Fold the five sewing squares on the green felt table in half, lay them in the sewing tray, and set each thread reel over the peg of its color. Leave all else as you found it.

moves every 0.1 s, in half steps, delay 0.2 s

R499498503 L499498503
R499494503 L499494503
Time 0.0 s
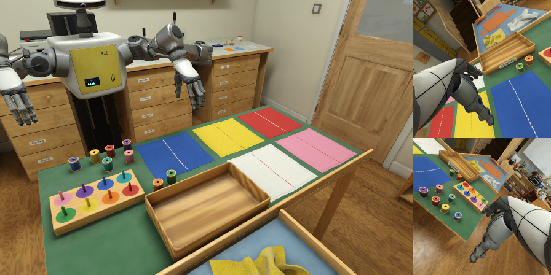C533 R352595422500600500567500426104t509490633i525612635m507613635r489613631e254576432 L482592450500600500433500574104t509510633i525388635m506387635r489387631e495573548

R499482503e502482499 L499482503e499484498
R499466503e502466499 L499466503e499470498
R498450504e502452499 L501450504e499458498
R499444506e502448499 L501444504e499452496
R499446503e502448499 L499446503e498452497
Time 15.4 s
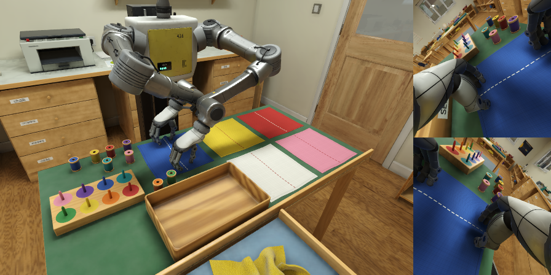C533 R458645463499600500416499446041t514522634i525579636m507579635r489576631e446555416 L482645425499600499584501554041t514477634i525417636m506423635r489424631e564563494

Rt501504500m500495500r500495500 Lt501497500m500505500r500505500
Rt501504500m500495500r500495500 Lt501496500m500505500r500505500
Rt501505500i500501500m500495500r500495500 Lm500505500r500505500
Rt501505500m500495500r500495500 Lt501496500m500505500r500505500
Rt501506500m500495500r500495500 Lt501496500m500505500r500505500
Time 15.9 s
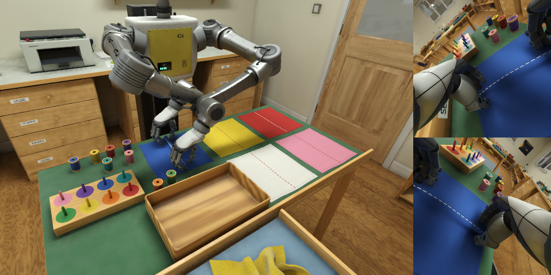C533 R458645463500600500416500446032t514526634i525575635m507572635r489568631e446555416 L482645425500600499584501554036t514475634i525417635m506429635r489432631e564563493

Rt501506500m500495500r500495500 Lt501495500m500505500r500505500
R498500501t501506500m500495500r500495500 Lt501495500m500505500r500505500
Rt501507500m500494500r500495500 Lt501494500m500505500r500505500
Rt501507500m500494500r500495500 Lt501494500i500499501m500505500r500505500
R500502500t501507499m500494499r500494500 Lt501493500m500505500r500505500
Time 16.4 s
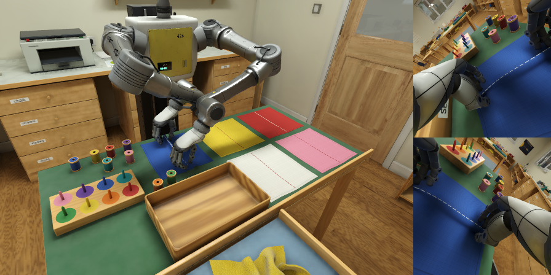C533 R458645463500600500416500446023t515532635i525576635m507565636r489560632e446555416 L482645425500600500584500554030t515473635i525417635m507436635r489439632e564563493

Rt501508499m500494499r500494500 L498504501t501492499m500506499r500506500
Rt501507499m500495500r500495500 Lt502491499m500506500r500505500
R498500501t500501499m500496500 Lt502491499m500506500
Rt500499500m500495500 L498502501m500506500
Rt500501500m500499500r500504500 Lt501494500m500501500
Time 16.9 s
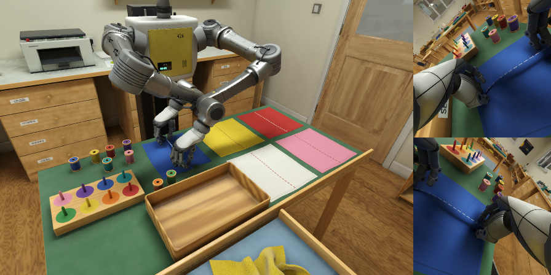C533 R458645463500600500416500446012t517539635i525576635m507556635r489552632e446555416 L482645425500600500584500554020t516466635i525417636m507443636r489447632e564563493

Rt501515495i499493498m499497498r500509500 L501504504t501495500
R499502503t504530487i498484496m499493496 Lt501494500m500499499
Rt505539479i498478493m499489493 Lt501493499
Rt504534481 Lt501493499
R500502500t504533482i499489496m498487494 Lt501493498i500504499m500502499r500493500
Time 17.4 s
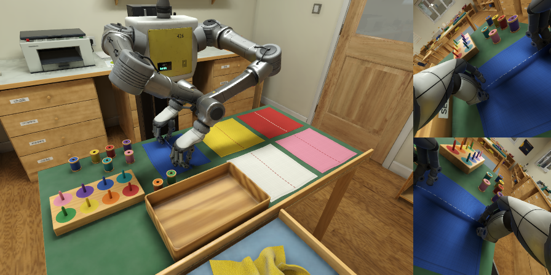C533 R458645463500600500416500446000t518546632i524565632m507556635r489560632e446555416 L482645425500600500584500554014t517461635i525416636m507444636r489448632e564563493

Rt504533482m497486494r500499500 Lt503477491i499513498m499507497r500489500
R498502501t504532482i499490496m498485494 L498502501t505464482i498521495m499512494
Rt504532482i499489496r500498500 L498502501t505461478i498521494m499514493
Rt504531482i499488496m501486494 Lt504466480r500499500
Rt504532482 Lt504467480
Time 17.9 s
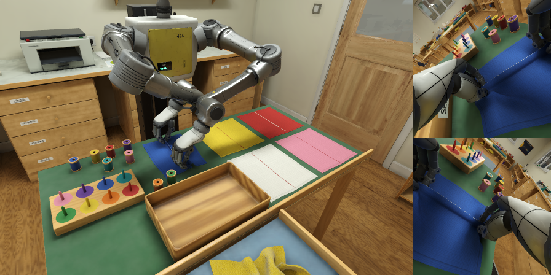C533 R458646463500600500416500446000t519549632i524563632m504555635r489559632e446555416 L482645425500600500584500554000t519449632i524431633m508443635r489438632e564563493

Rt504532481 Lt504467480m497515493r500501500
Rt504533481i498487495m497485493r500499500 L499504503t504467480
Rt504533481 Lt504468481
Rt504533481 Lt502475484i498515496
Rt504533481 Lt502479486i498518495m500501500
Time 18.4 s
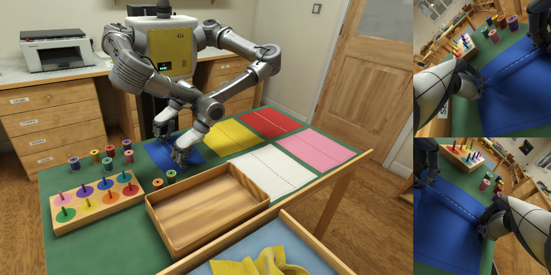C533 R458645463500600500416500446000t519550632i524563633m507555636r489558632e446555416 L482645425500600500584500554000t521440628i525426634m504454631r489438632e564563493

R498502504t504533481 Lt501480487m500499501
Rt504533480r500499500 L499504503t501481487
Rt504533480i499486494m500484492 Lt501481487
R499502503t504533480 Lt501480487m500501500r500501500
Rt504533480 Lt501480487
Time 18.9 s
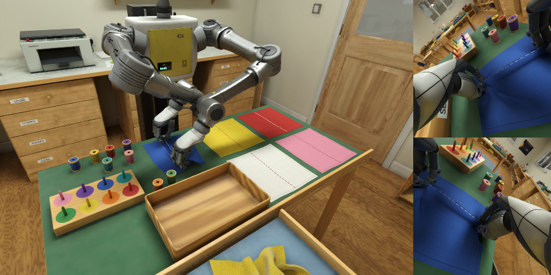C533 R458645463500600500416500446000t519550632i524563633m506555636r489557632e446555416 L482646425500600500584501554000t521437627i525425634m505457629r489438632e564563493

Rt504533480 Lt501480487
Rt504533480 Lt501480487i498520495
Rt504533480 Lt501480487
Rt504533480 Lt501480487
R499500503t504533480 Lt502480486
Rt504533480 Lt502480486r500501500
Rt504533480 Lt502480486
Rt504533480 Lt502480486
Rt504533480 Lt502480486
Rt504533480 Lt502480486
Rt504533480 L499502503t502480486
R499494503t504533480 L499496503t502480486
R499488503t504533480 L499490503t501480486
R499482503t504532481 L498482501t501480487
R499476503t504532481 L498474501t501480487i498521494
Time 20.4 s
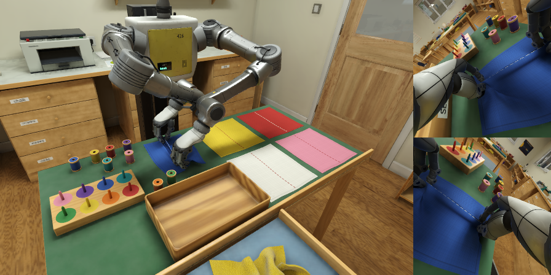C533 R458645463500600500416500446000t519550632i525564633m504554636r489556632e446555416 L482645425500600500584500554000t521437627i525424635m505458630r489440632e564563494

R498470501t504532481 L499470503t501480487
R498468501t504532481 L499468503t501480487
R499468503t504532481 L499468503t501480486m500502499
R501468502t504532481 L499466503t501480486
R501468502t504532481 L499466503t501480486
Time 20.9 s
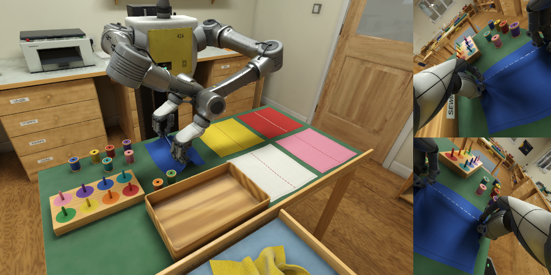C533 R458638463500600500416500446000t519551632i525564633m504554636r489556632e445550416 L482638425500600500584500554000t521436627i525424635m505458630r489440632e565559494

R499468503t504532481 L498466501t501480487
R498468501t504532481 L498468501t501480487
R498468501t504532481 L499468503t501480487
R499468503t504532481 L499468503t501480487r500501500
R499468503t504532481 L499466503t501480486
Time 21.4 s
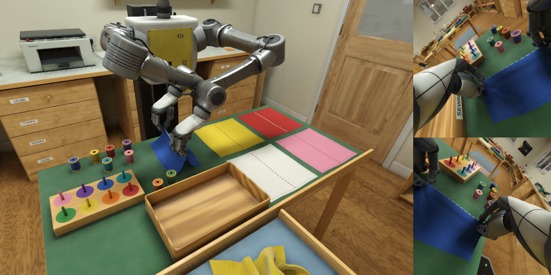C533 R458629463500600500416500446000t519551632i525564633m504554636r489556632e443544416 L482630425500600500584500554000t521436627i525424635m505459629r489440632e565553494

R501468502t504532481 L499468503t501480486i497522493e496470498
R499468503t504532481 L499468503502500499500t501480486e496474498
R499468503t504532481 L498466501t501480486e497476499
R501468502t504532481e491466501 L498466501t501480486
R499470503t504532481e498450508 L499468503t501480486
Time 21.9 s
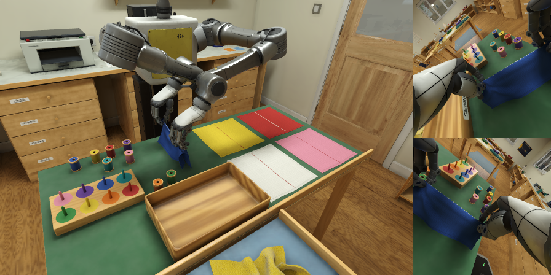C533 R458621463500600500416500446000t519551632i525564633m504554636r489556632e441537416 L482622425500600500584500554000t521436627i525423635m505459629r489441632e566546494

R499468503t504532481e497446509 L499468503t501480486
R499468503t504532481e493458507 L499466503t501480486
R498468501t504532481 L499466503t501480486
R498468501t504532481 L498468501t501480486
R501468502t504532481 L500470500t501480486
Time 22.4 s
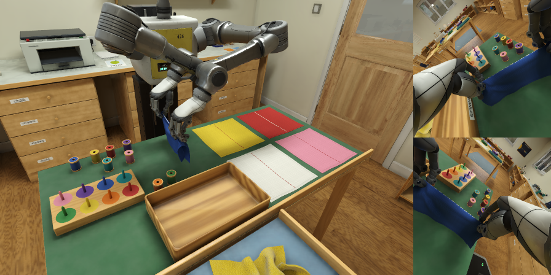C533 R458613463500600500416500446000t519551632i525564633m504554636r489556632e441526418 L482613425500600500584500554000t521436627i525423635m505459629r489441632e566540495

R501472502t504532481 L501472502t501480486
R499478503t504532481 L499476503t501480486
R499484503t504532481 L498482504t501480486
R499488503t504532481 L499488503t501480486
Rt504532481 Lt501480486
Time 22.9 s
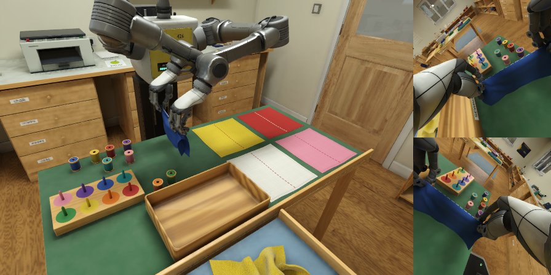C533 R458606463500600500416500446000t519551632i525564633m504554636r489556632e438521418 L482606425500600500584500554000t521436627i525423635m505459629r489441632e566536496

Rt504532481 Lt501480486
Rt504532481 Lt501480486
Rt504532481 Lt501480486
Rt504532481 Lt501480486
Rt504532481 Lt501480486
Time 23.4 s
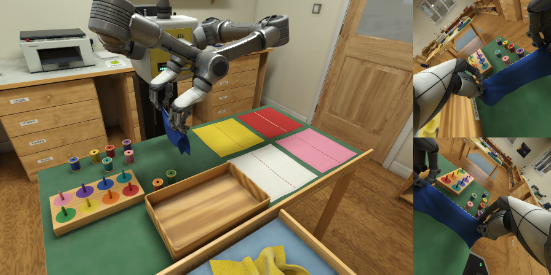C533 R458605463500600500416500446000t519551632i525564633m504554636r489556632e437520418 L482606425500600500584499554000t521436627i525423635m505459629r489441632e566535496

Rt504532481 Lt501480486
Rt504532481 Lt501480486
Rt504532481 Lt501480486
Rt504532481 Lt501480486
Rt504532481 Lt501480486
Rt504532481 Lt501480486
Rt504532481 Lt501480486
Rt504532481 Lt501480486
Rt504532481 Lt501480486
R499498498500498500500t504532481 L501496502500498500500t501480486
R500496493500494500500t504532481 L504494499500494500500t501480486
R500494486500490500500t504532481 L509492496500490500500t501480486
R500492478500486500500t504532481 L516492494500486500500t501480486
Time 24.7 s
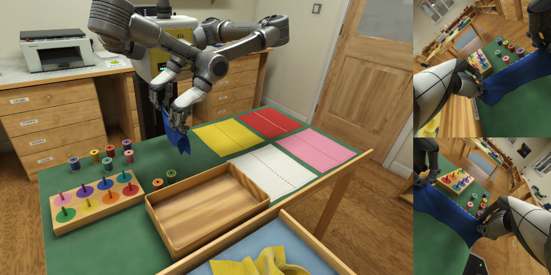C533 R458605462500600500416500445000t519551632i525564633m504554636r489556632e437520418 L482605425500600500584499555000t521436627i525423635m505459629r489441632e566535496

R498490472500482500500t504532481e468476499 L521490491500482500500t501480486
R497488466500480500500t504532481e467458508 L522486490498480501500t501480486
R497486463499478498500t504532481e461460507 L524484489498478501500t501480486
R499486462497476499500t504532481e460474501 L524486489500476500500t501480486
R499488462498476501500t504532481 L524488489499476498500t501480486
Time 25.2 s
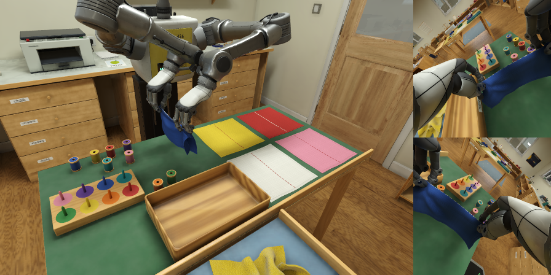C533 R458603455500600501425500433000t519551632i525564633m504554636r489556632e430514418 L487603422500600500575500567000t521436627i525423635m505459629r489441632e568533498

R499486462500476500500t504532481 L524488489499478498500t501480486
R500488464499478498500t504532481 L524488489498478501500t501480486
R500490464497478499500t504532481 L522488490498478501500t501480486e502494503
R502492463498476501500t504532481 L521492491500478500500t501480486
R502492460500476500500t504532481 L519492492500476500500t501480486
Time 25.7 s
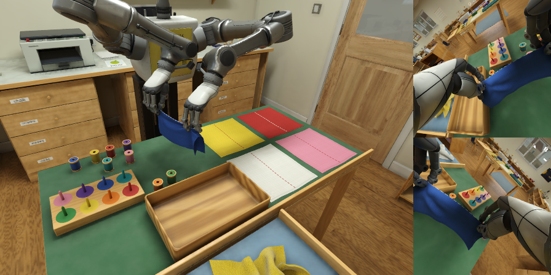C533 R458600444500600501441501419000t519551632i525564633m504554636r489556632e419509418 L493600418499600500559500581000t521436627i525423635m505459629r489441632e570532500

R504494459499478498500t504532481 L517496493500476500500t501480486
R506496458499478498500t504532481 L517496493499478498500t501480487
R507496460497476499500t504532481 L517496493499478498500t501480487
R505496461497476499500t504532481 L517496493500476500500t501480487
R505496461499478498500t504532481 L514496493500476500500t501481486
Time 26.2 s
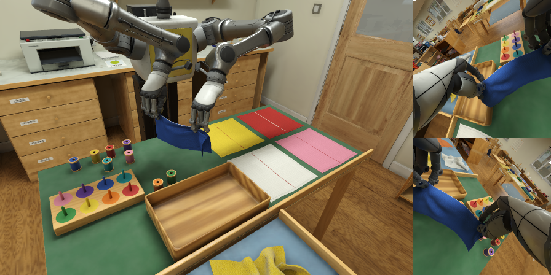C533 R459599433500600501460501409000t519551632i525564633m504554636r489556632e407509418 L498599416500600500541500591000t521435627i525423635m505459629r489441632e571531501

R505496461499478498500t504532481 L514498493499478498500t501481486i498523493
R507496460499478498500t504532481 L516498494499478498500t501481486
R507496460500476500500t504532481 L516496494500478500500t501481487
R507496460500476500500t504531481 L516496494500476500500t501481487
R507496460499478498500t504531481 L516496494499476498500t501481487
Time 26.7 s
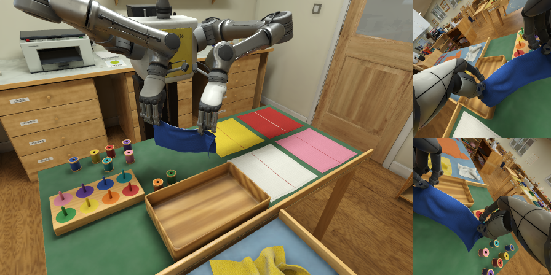C533 R460599422500600501480501402000t519551632i525564633m504554636r489556632e395509419 L502599413500600500520500598000t521435627i526424635m505459629r489441632e571533501

R508498461499478498500t504531481 L516498494499478498500t501481487
R509498460499476498500t504531481 L514498493500478500500t501481487
R511500459499476498500t504531481 L512500492500476500500t501481487e488498489
R513500458499478498500t504531481 L509500492500476500500t501481487
R513500458499478498500t504531481 L507500493499478498500t501481487
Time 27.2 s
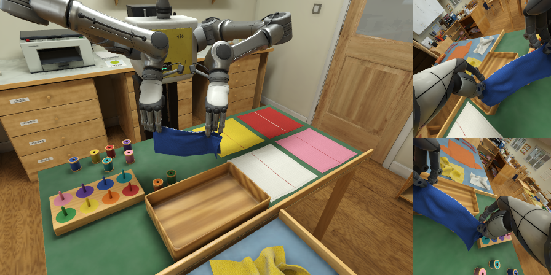C533 R463599409500600501503501400000t519552632i525564633m504554636r489556632e384512420 L507598410500600500497500600000t521435627i526424635m505459629r489441632e569533499

R516500458499476498500t504531481 L507502493499478498500t501481487
R516502458499476498500t504531481 L507502493500478500500t501481487
R516502458499478498500t504531481 L506502491500476500500t501481487
R516502458499478498500t504531481 L506502491500476500500t501481487
R518502459499478498500t504531481 L504502492499478498500t501481487
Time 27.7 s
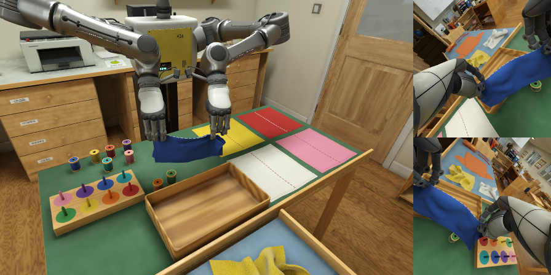C533 R466600398500600501522501402000t519552632i525564633m504554636r489556632e380514420 L508599408500600500478500598000t522435627i526424635m505459629r489441632e566533497

R518500459499476498500t504531481 L506502494499478498500t501481487
R518500459499476498500t504531481 L507502493500478500500t501481487
R516504458499478498500t504531481 L506504491500478500500t501481487
R517508457499478498500t504531481 L506506491500478500500t501481487e476502482
R518516462500480500500t504531481 L508516490499480498500t501481487
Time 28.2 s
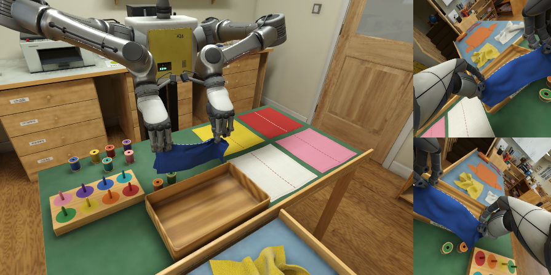C533 R470600386500600500542500409000t519552632i525564633m504554636r489556632e379517419 L510600405500600500459500591000t522435627i526424635m505459629r489441632e562534493

R516528470502486499500t504531481 L508526490499484498500t501481487
R514536478501492497500t504531481e520520487 L509536489t501481487
R512542485499496498500t504531481 L509542492500496500500t501481487
R509542492t504531481 L508542494t501481487
R506538494t504531481 L506538494t501481487
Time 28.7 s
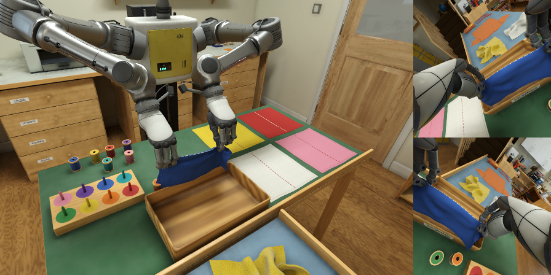C533 R474609377500600501554501416000t519552632i525564633m504554636r489556632e383523416 L512608401500600501446500584000t522435627i526424635m505459629r489441632e558539489

R505530497t504531481 L504530495t501481487
R503522498t504531481 L503522498t501481487
R503510501t504531481 L504512499t501481487
R501502502t504531481 Lt501481487
Rt504531481 Lt501481487
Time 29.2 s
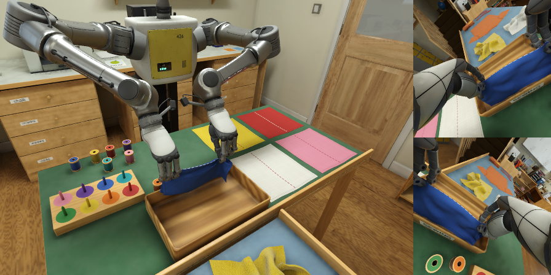C533 R475616375500600500554500416000t519552632i525564633m504554636r489556632e385526414 L513616399500600501446500584000t522435627i526424635m505459629r489441632e557544488

Rt504531481 Lt501481487
Rt504531481 Lt501481487
Rt504531481 Lt501481487
R501498504500498500500t504531481 Lt501481487
Rt504531481 Lt501481487
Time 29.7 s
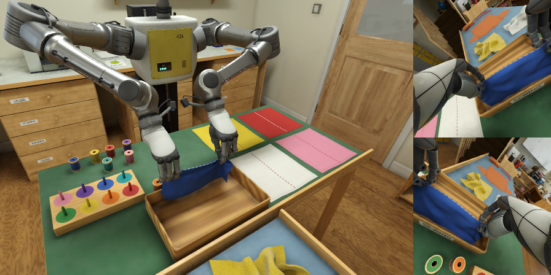C533 R475617375500600500554500416000t519552632i525564633m504554636r489556632e385527414 L513616399500600500446500584000t522435627i526424635m505459629r489441632e557545488

Rt504531481 Lt501481487
Rt504531481 Lt501481487
Rt504531481 Lt501481487
Rt504531481 Lt501481487
Rt504531481 Lt501481487
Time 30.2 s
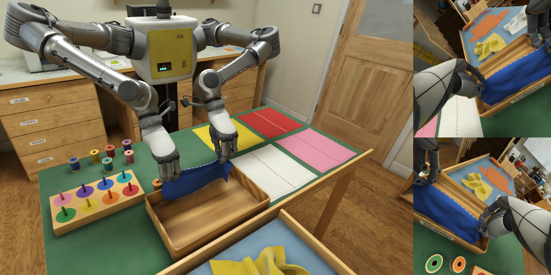C533 R475617375500600500554500416000t519552632i525564633m504554636r489556632e385527414 L513616399500600500446500584000t522435627i526424635m505459629r489441632e557545488

Rt504531481 Lt501481487
Rt504531481 Lt501481487
Rt504531481 Lt501481487
R501498502t504531481 L501500502t501481487
R503500498t504531481 L503502501t501481487
R504504495t504531481 L506506498t501481487
R506508494t504531481 L508508494t501481487
R506510491t504531481 L510510493t501481487
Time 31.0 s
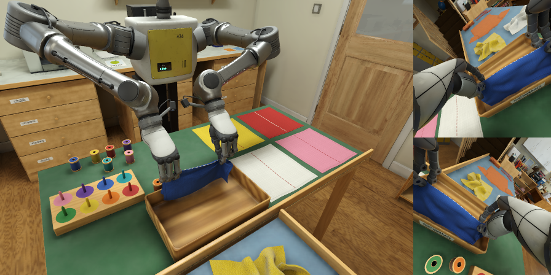C533 R476617375500600500554500416000t519552632i525564633m504554636r489556632e385527414 L513617399500600500446500584000t522435627i526424635m505459629r489441632e557545488

R508510487t504531481 L511510491t501481487e491508494
R510508486t504531481 L511510488498498501500t501481487e491506494
R512506485497502499500t504531481 L513508487t501481487e495512496
R512506485t504531481 L514508486t501481487e495514496
R512508485t504531481 L513508487t501481487
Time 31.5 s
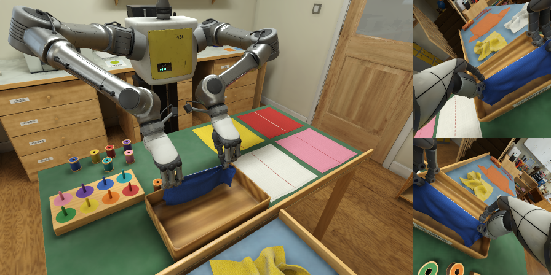C533 R478620371500600500554500416000t519552632i525564633m504554636r489556632e389529413 L516620396500600500446500584000t522435627i526424635m505459629r489441632e556547487

R512508485t504531481 L512508485t501481487
R512506485t504531481 L512506485t501481487
R510506486t504531481 L512508485t501481487
R510508486t504531481 L513508487t501481487
R510510486t504531481 L513510487t501481487
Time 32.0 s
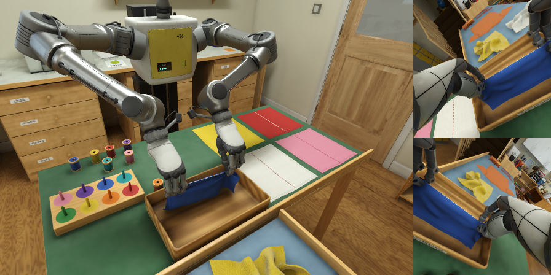C533 R481622366500600500554500416000t519552632i525564633m504554636r489556632e392532412 L519622391500600500446500584000t522435627i526424635m505459629r489441632e554549486

R510510486t504531481 L513510487t501481487
R510510486500500500500t504531481 L513510487t501481487
R510510486t504531481 L510510486t501481487
R511510488t504531481 L508512487t501481487
R510512486t504531481 L509512489t501481487
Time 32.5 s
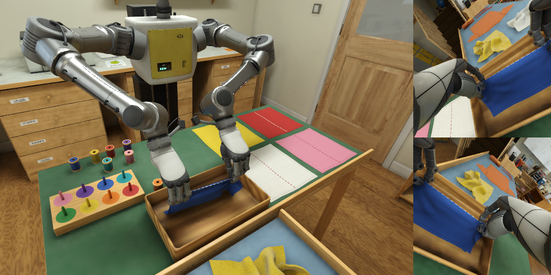C533 R483625362500600500554500416000t519552632i525564633m504554636r489556632e396535410 L522625387500600500446500584000t522435627i526424635m505459629r489441632e552552485

R509514489t504531481 L512512489t501481487
R509514492t504531481 L509514489t501481487
R508514490t504531481 L508514490t501481487
R508514490t504531481 L509514492t501481487
R508516490t504531481 L509516492t501481487
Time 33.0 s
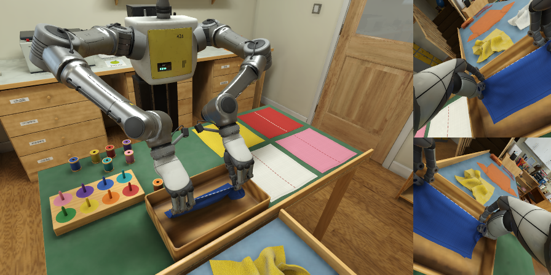C533 R486629358500600500554500416000t519552632i525564633m504554636r489556632e400539409 L525629383499600500446499584000t522435627i526424635m505459629r489441632e550556484

R509516492t504531481 L509516492t501481487
R508516490t504531481 L508516490t501481487e479516490
R507516493t504531481e521520498 L509516492t501481487e480514492
R506516494t504531481e521516498 L507516493t501481487
R506516494t504531481 L507516496t501481487
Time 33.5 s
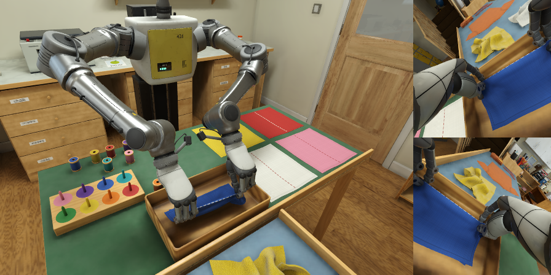C533 R488634354500600500554500416000t519552632i525564633m504554636r489556632e404543409 L527634380499600500446499584000t522435627i526424635m505459629r489441632e547560482

R505518497t504531481 L505516497t501481487
R505514497t504531481 L505516497t501481487
R503510498t504531481 L503512498t501481487
R502506499t504531481 L503508501t501481487
R501502502t504531481 Lt501481487
